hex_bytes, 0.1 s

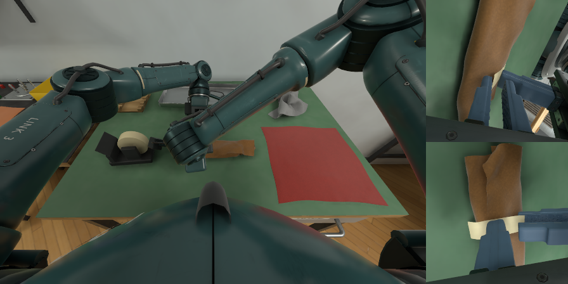R -45 377 281, 0 84 55, -13 -54 83, 0. L -44 366 319, -1 66 -75, 11 -75 -65, 14. Base. Head 0 50. Camera 1228, 0 77 64, 100 0 0

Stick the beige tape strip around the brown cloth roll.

800800800800800800FFF8037F27FA800800800DF1800800800800800
